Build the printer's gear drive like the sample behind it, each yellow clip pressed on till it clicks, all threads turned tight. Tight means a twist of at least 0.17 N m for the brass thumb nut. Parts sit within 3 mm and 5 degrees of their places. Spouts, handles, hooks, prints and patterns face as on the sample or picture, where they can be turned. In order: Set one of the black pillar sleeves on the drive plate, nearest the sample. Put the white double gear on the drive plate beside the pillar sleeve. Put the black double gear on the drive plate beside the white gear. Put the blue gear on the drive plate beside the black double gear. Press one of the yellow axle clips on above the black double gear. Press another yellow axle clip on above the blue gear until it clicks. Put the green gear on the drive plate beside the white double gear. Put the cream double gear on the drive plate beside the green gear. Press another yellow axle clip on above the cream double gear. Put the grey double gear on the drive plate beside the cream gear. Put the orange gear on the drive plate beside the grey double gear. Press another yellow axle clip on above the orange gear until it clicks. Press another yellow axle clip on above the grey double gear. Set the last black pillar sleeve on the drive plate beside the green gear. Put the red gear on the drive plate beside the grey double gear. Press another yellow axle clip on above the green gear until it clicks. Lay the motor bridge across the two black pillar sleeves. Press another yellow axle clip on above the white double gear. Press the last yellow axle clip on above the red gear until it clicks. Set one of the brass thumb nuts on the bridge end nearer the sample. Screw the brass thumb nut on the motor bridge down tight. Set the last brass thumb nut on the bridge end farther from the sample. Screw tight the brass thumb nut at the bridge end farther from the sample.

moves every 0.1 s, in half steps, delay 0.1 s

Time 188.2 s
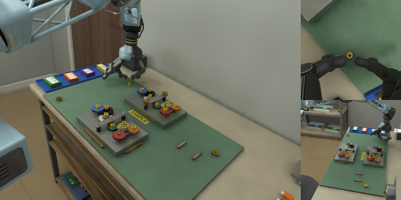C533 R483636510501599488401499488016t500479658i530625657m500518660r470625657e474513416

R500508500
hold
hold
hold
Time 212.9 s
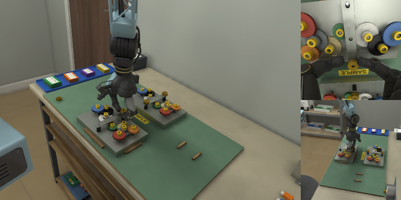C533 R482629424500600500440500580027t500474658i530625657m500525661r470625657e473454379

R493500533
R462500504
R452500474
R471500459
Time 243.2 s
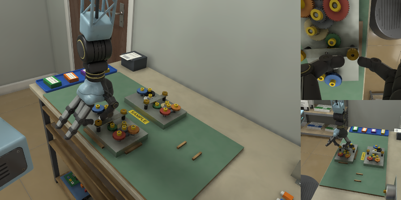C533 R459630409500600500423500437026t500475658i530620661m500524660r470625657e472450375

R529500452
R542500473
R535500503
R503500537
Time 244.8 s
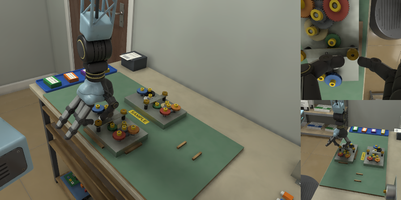C533 R459630409500600500423500437026t500475658i530620661m500524660r470625657e472450375

R529500452e510492479
R542500473e529500471
R533500502
R503500537
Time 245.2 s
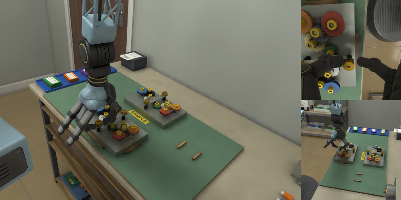C533 R465629403500600500423500437026t500474658i530620661m500523660r470625657e473449373

R473500546
R457500526
R467500493
R497500463
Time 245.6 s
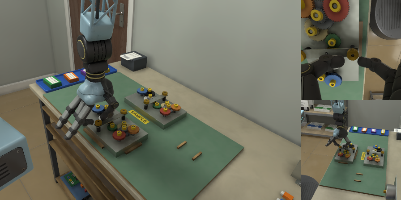C533 R460630409500600500423500437026t500475658i530620661m500524660r470625657e473450375

R525498455
R525500479
R507500510
R495500522
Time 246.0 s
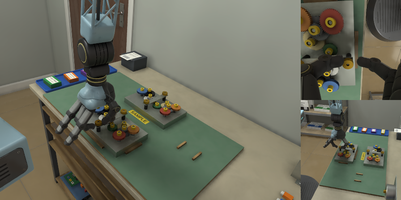C533 R462629404500600500423500437027t500473658i530620661m500523660r470625657e472449373

hold
hold
hold
hold
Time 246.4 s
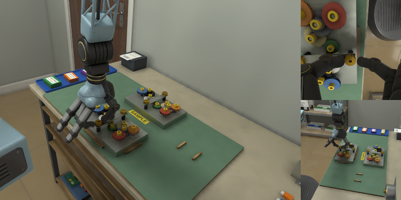C533 R462629406500600500423500437026t500475658i530620661m500523660r470625657e473450374

R509500492
R516500485
R521500488
R518498502
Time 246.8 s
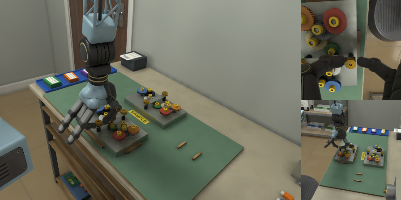C533 R464629404500600500423500437026t500475658i530620661m500523660r470625657e474449373

R495500525
R469500540
R455500527
R465500494
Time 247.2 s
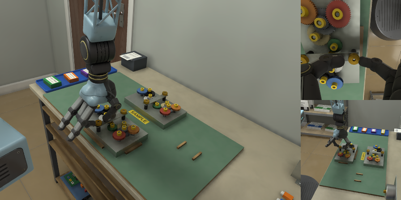C533 R463629408500600500423500437029t500475658i530620661m500526661r470625657e475450373

R498500461
R527500454
R542500473
R533500502
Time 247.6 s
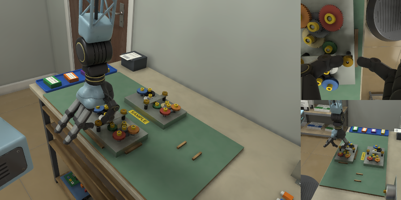C533 R463629403500600500423500437028t500472658i530620661m500523660r470625657e471449374

R503500537
R471500548
R457500526
R467500493
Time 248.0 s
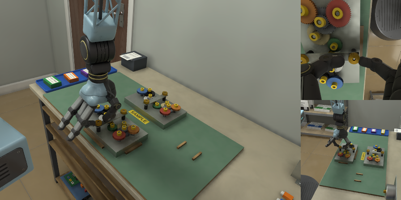C533 R461629409500600500423500437028t500475658i530620661m500525661r470625657e475450373

R498500461
R529498452
R542500473
R534502504
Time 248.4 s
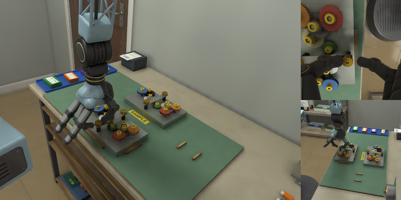C533 R463629403500600500423500437028t500472658i530620661m500523660r470625657e471448374

R503500537
R473500546
R457500526
R465500494
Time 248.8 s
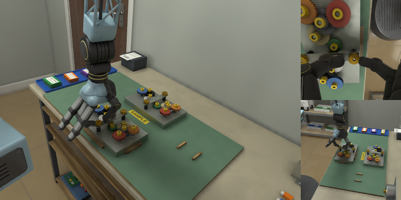C533 R462629409500600500423500437028t500475658i530620661m500525661r470625657e475450373

R496500462
R529498452
R542500473
R534502501
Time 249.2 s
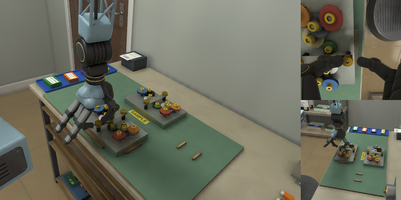C533 R463629403500600500423500437028t500472658i530620661m500523660r470625657e471448374

R503500537
R471500548
R459500525
R467500493
